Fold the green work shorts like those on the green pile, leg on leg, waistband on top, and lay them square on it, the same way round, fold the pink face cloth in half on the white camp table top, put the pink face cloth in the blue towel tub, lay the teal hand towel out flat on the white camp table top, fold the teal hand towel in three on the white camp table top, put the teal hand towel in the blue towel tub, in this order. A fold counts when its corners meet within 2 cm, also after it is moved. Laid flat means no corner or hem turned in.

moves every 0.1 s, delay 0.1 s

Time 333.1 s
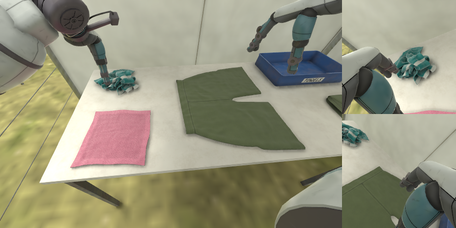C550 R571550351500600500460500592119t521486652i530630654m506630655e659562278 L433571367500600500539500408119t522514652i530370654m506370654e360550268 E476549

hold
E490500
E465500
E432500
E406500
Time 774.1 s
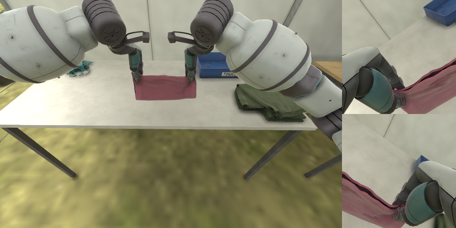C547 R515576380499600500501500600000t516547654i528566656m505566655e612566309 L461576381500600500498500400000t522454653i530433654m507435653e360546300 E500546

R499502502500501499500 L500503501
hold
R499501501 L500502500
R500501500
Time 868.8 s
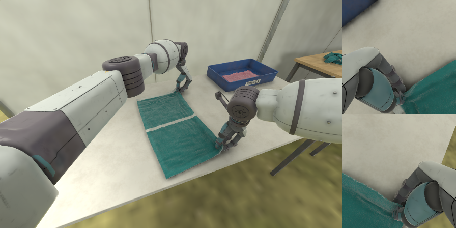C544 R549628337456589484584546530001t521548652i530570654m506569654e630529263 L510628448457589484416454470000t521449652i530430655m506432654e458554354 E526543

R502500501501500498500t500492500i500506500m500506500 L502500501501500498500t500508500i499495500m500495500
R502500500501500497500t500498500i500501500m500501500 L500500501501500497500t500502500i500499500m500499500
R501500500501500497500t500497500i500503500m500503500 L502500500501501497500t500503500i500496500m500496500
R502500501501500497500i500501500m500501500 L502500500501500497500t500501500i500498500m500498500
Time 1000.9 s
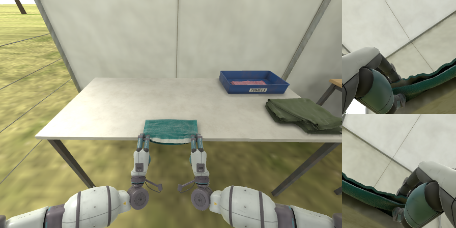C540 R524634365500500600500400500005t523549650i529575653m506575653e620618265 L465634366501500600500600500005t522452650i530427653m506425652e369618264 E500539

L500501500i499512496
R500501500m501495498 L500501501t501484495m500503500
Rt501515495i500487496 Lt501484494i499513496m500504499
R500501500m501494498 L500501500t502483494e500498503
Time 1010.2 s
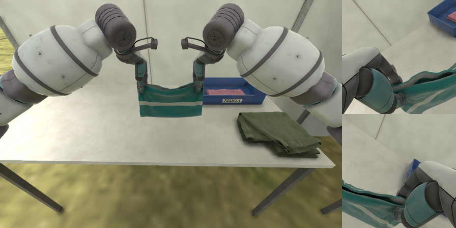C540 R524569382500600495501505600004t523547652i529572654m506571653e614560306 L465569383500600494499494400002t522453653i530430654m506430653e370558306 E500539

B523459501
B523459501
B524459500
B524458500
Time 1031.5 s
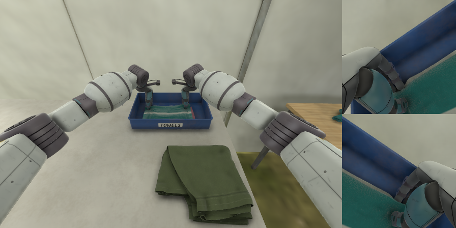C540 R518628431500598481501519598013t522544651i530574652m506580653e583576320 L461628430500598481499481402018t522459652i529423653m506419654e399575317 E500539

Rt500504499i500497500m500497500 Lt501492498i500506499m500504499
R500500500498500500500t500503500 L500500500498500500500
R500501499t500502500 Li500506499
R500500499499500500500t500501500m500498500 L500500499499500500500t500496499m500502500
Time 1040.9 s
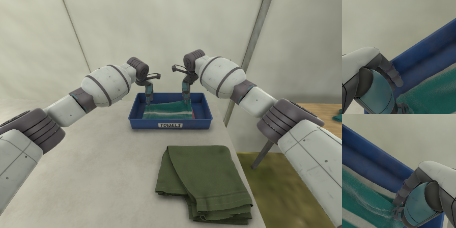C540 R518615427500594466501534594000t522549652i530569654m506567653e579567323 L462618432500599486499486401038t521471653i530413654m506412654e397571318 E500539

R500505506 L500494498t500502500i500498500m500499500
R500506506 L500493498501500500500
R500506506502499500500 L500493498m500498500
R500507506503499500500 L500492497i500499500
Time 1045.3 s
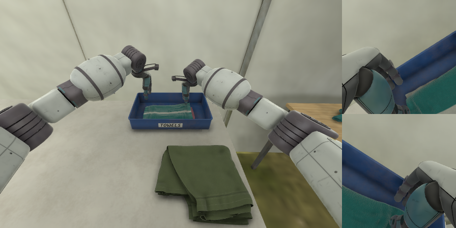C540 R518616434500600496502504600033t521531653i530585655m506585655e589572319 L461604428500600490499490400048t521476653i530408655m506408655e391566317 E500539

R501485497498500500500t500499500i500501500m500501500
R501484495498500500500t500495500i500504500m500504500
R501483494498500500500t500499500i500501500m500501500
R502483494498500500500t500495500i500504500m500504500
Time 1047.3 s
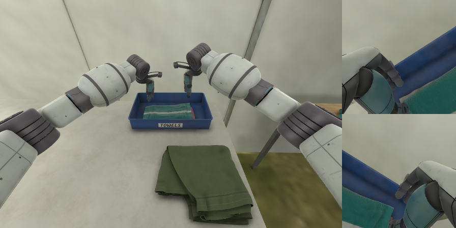C540 R520601428500600493502507600050t521523653i530593655m506593655e593567318 L465613431500600494499494400038t522470653i530413655m506412654e394571317 E500539

R502495497i500501500m500501500 L503513502t501490498i500507498m500504499
R502495497 L502513502t500498500i500502500m500502500
R501494497501500500500e505495499 L502512502501500500500t500499500m500500501e500503499
R501494497 L501512501t500494499i500504500m500502500
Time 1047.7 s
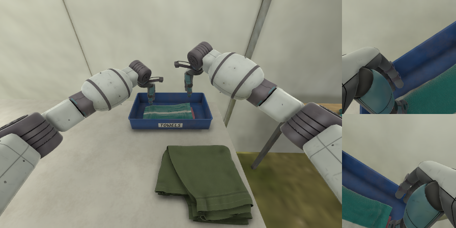C540 R521599426500600494501506600051t521523653i530594655m506594655e595567318 L466619432500600496499496400027t522464652i530417653m506415654e395574316 E500539

R501494496t500499500 L501511501t500502500i500499500m500499500
R502494497 L501510500t499503501i500499500m500501500
R502495497 L501510500i500498501
R502495497501500500500 L500510501
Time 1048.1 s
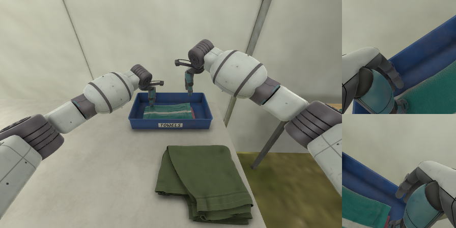C540 R521596425500600495501505600052t521522653i530594655m506594655e597565317 L466623433500600497499497400029t522465652i530417654m506415654e396575316 E500539

R501496498i500501500m500501500 L500509501
R501496498 L500507500
R500496498 L500505500
hold
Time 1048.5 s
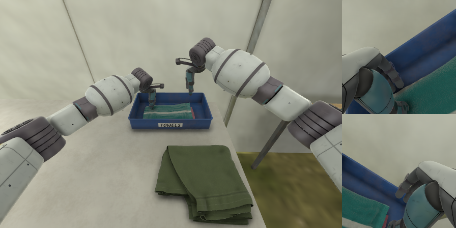C540 R522594424500600496501504600053t521522653i530595655m506595655e598565317 L466627433500600497499497400031t521468653i530417655m506416654e396577316 E500539

R500500500
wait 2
Lt501500500
Lm500501500
hold
L500501500499500500500t500499500i500501500
L500502500498500500500
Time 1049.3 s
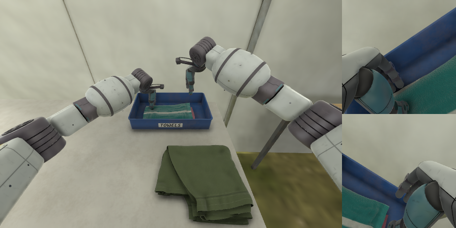C540 R522594424500600496501504600053t521522653i530595655m506595655e598565317 L466628433500600497499497400030t522467653i530417655m506417654e396577316 E500539

L500501500498500500500m500501500
L500501500498500500500t500497499i500503499
L500501500498500500500t500494499i500505499m500502500
L500501500498500500500t501492498i500506498m500502499
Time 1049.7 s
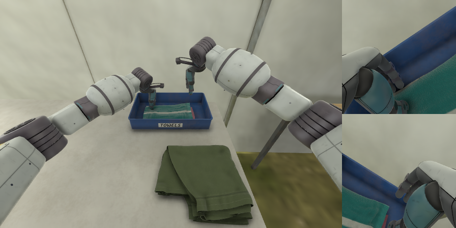C540 R522594424500600496501504600053t521522653i530595655m506595655e598565317 L466628433500600493499493400027t521465653i530419654m506418654e397577316 E500539

L500501500498500500500t501490498i500506499m500503499
L500501499498500500500t501485496i500509497m500505498
L500501499498500500500t501484495i500510497m500505498
L500501499t502484495i500510497m500506499
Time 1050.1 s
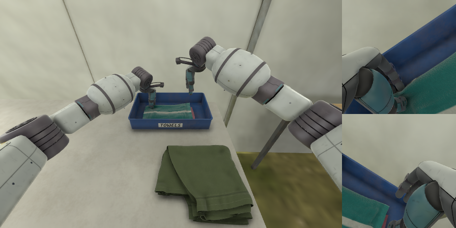C540 R522594424500600496501504600053t521522653i530595655m506595655e598565317 L466628432500600490499490401011t522455650i530426652m506422653e399576317 E500539

L500501498498500500500t501490497
Lt501493498
Lt501495499i500506499
Lt500498500i500504499
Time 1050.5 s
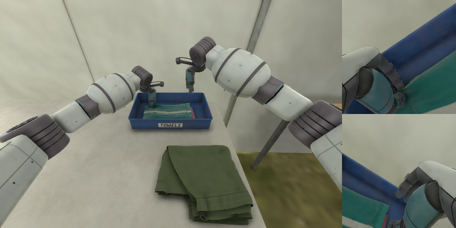C540 R522594424500600496501504600053t521522653i530595655m506595655e598565317 L466628431500599488499488401003t522450650i530428653m506426652e399576317 E500539

Lt500501501i500503500m500499501
Lt500503501i500501500
Lt500505502i500500501
Lt500505502m500499501
Lt500505502i500499501
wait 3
L500500501497500500500
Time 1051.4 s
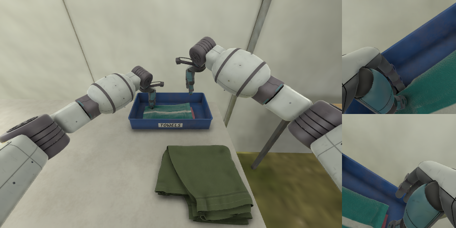C540 R522594424500600496501504600053t521522653i530595655m506595655e598565317 L466628431500599488499488401010t522456652i530427654m506425654e399576317 E500539

L500499502493500500500t500503501
L501499503492500500500
L501499502492500500500
Lt500503500i500498500m500499500
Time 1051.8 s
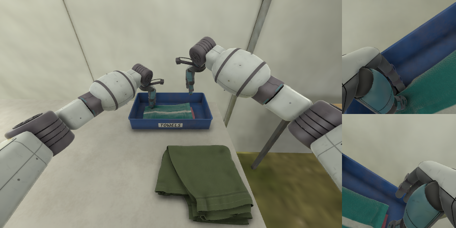C540 R522594424500600496501504600053t521522653i530595655m506595655e598565317 L466628432500598480499480402011t522457653i530427654m506425654e403574319 E500539

Lt500504500i500496500m500497500
L500500499t500505500i500495500m500496500
hold
Lt500504501
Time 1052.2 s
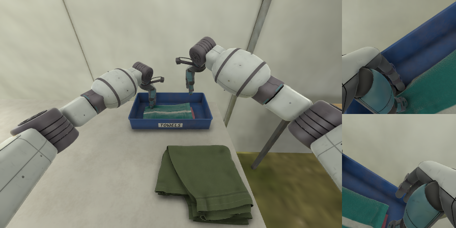C540 R522594424500600496501504600053t521522653i530595655m506595655e599565317 L466627432500597476499476403017t521460653i530423654m506422654e406573321 E500539

Lt500504500i500498500m500498500
Lt500504500i500498500
L500500499t500503500
hold
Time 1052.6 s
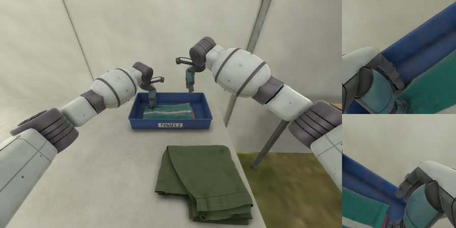C540 R522594424500600496501504600053t521522653i530595655m506595655e598565317 L466627432500597476499476403025t521465653i530420654m506420654e406573321 E500539

Lt500500501
Lt500497500i500501500
Lt501493499i500504499m500501500
Lm500502500
Lt500496499
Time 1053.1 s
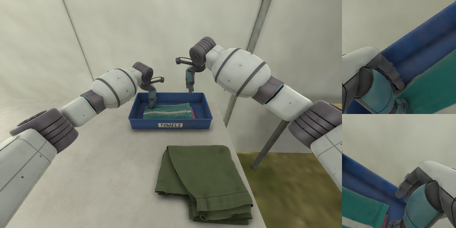C540 R522594424500600496501504600053t521522653i530595655m506595655e598565317 L466627431500597476499476403021t522462653i530422654m506420654e405573320 E500539

Lt500499500m500501500
Lt500501500i500499500
Lt500502501i500499501
L500500499
L500499498501500501500
L499499497502500501500
L500498497503500500500i500501500e490499496
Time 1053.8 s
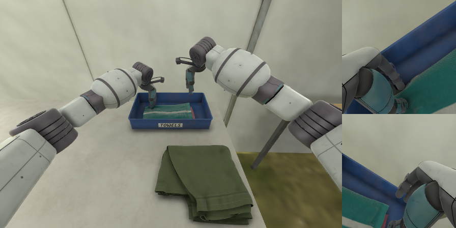C540 R522594424500600496501504600053t521522653i530595655m506595655e598565317 L466627431499597477499477403020t521462653i530422655m506421654e405573320 E500539

L500499497505500500500
L499498497507500500500
L500500496508500500500m500501501
L500498497507500499500
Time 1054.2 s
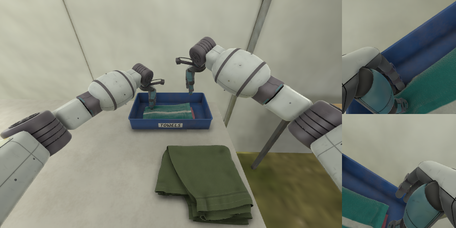C540 R522594424500600496501504600053t521522653i530595655m506595655e598565317 L466627430499599484499484401020t521462653i530423655m506421654e400574318 E500539

L500499498504500499500m500501500
L499500500t500499500
Li500501500
hold
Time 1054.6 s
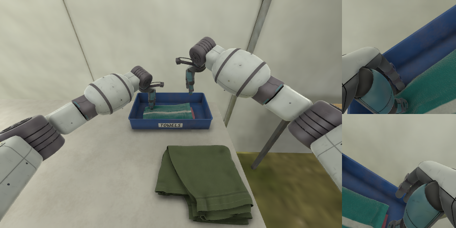C540 R522594424500600496501504600053t521522653i530595655m506595655e599565317 L466626430500600491499491400019t522462653i530423655m506422654e396576316 E500539

hold
L500500499502500500500
L501500498504500500500t500498500i500501500m500501500
L501500497505500500500t500497499
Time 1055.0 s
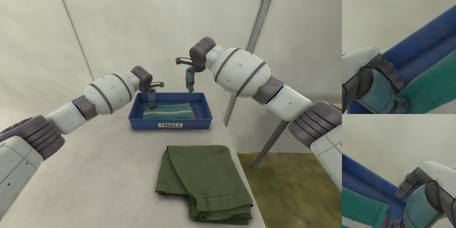C540 R522594424500600496501504600053t521522653i530595655m506595655e598565317 L466626430500600492499492400018t522461653i530424655m506422654e396576316 E500539

L501499498505501500500t500493498i500505498m500502499
L499500498505500500500t501487496i500509497m500504498
L499500498506500500500t502482495i499512496m500506498
L500500498506500500500t502482494i499511496m500506498
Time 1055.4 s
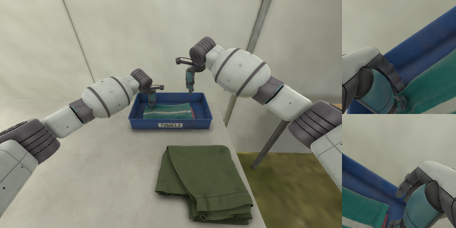C540 R522594424500600496501504600053t521522653i530595655m506595655e598565317 L466626429500600499499499400008t522455652i530428653m506424653e392578313 E500539

L500499497506500500500i499510497
L500499497504500500500t502485494i500512496m500503499
L500500498503500500500t502485494
L501500499502500500500t502484494m500503500
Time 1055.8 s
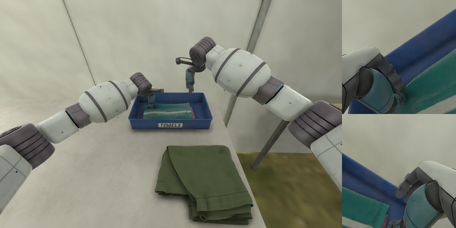C540 R522594424500600496501504600053t521522653i530595655m506595655e599565317 L466625428500600508499508400000t522450651i530430653m506430652e389580311 E500539

L500501499502500500500i500513496
Lt502484494
Lt502483494i499514495m500503499
L500499500t502484494i499513495
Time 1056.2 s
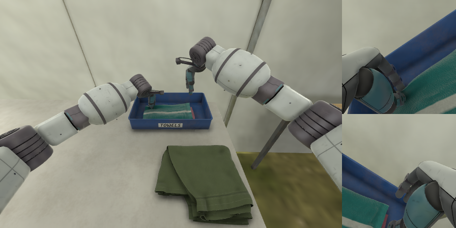C540 R522594424500600496501504600053t521522653i530595655m506595655e598565317 L466626428500599510499510401000t522450651i531430654m506431652e388581310 E500539

Lt502482494i499514495
L500500500t502482493m501503499
hold
Lt502482493i499516494m501504499
hold
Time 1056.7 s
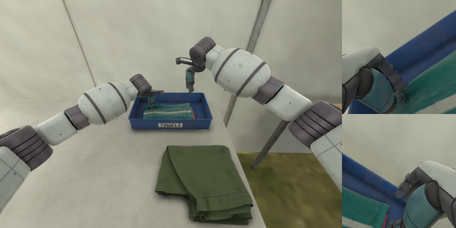C540 R522594424500600496501504600053t521522653i530595655m506595655e598565317 L466625428500599510499510401000t522450652i530430654m506432653e388581310 E500539

hold
L500498501498500500500t502481492m500504498
L500496502496500500500
L500495503494500500500e506488508
L500495503493500500500e508488509
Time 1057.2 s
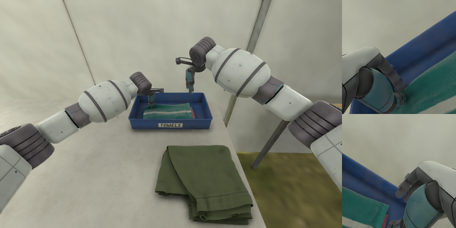C540 R522594424500600496501504600053t521522653i530595655m506595655e598565317 L466625428500600506499506400000t522450652i530430654m506432653e389580311 E500539

L500494504492500500500
L499496504491500500500
L499496505492500500500
L500497505492500500500
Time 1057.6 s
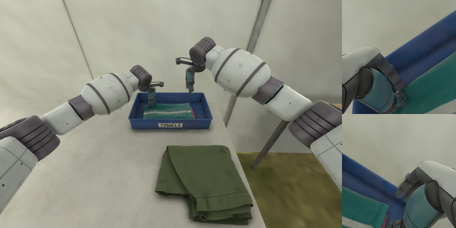C540 R522594424500600496501504600053t521522653i530595655m506595655e598565317 L466623429500600494499494400000t522450652i530430654m506432652e393575315 E500539

L500499505492500500500
L500498506493500500500
L499499505494500501500
L500500504495500501500
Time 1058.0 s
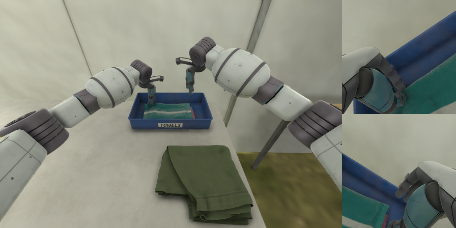C540 R522594424500600496501504600053t521522653i530595655m506595655e598565317 L466622431500598482499482402000t522450652i530430654m506432652e401571319 E500539

L500500502497500500500
L500499501
L500499500500500500500
hold
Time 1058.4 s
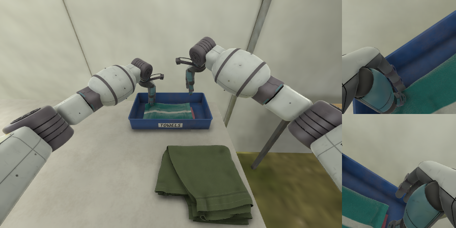C540 R522594424500600496501504600053t521522653i530595655m506595655e598565317 L466622432500598479499479402000t522450652i530430654m506432652e403571320 E500539

hold
hold
L499501502
L499501503
L500502504501500500500
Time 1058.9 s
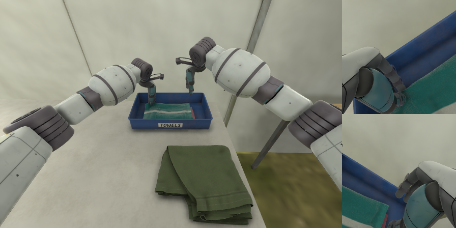C540 R522594424500600496501504600053t521522653i530595655m506595655e598565317 L466622432500598479499479402000t522450652i530430654m506432652e403571320 E500539

L500502505
L499503504
L499503504501499500500
L499504503
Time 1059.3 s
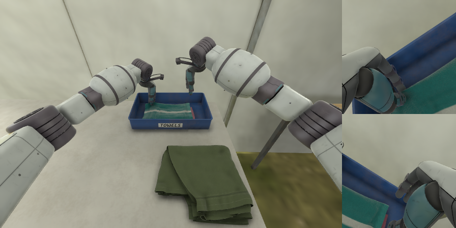C540 R522594424500600496501504600053t521522653i530595655m506595655e598565317 L466623434500598480499480402000t522450652i530430654m506432652e404571321 E500539

L499504503501500500500
L500505502
L500505502501500500500
L500505501
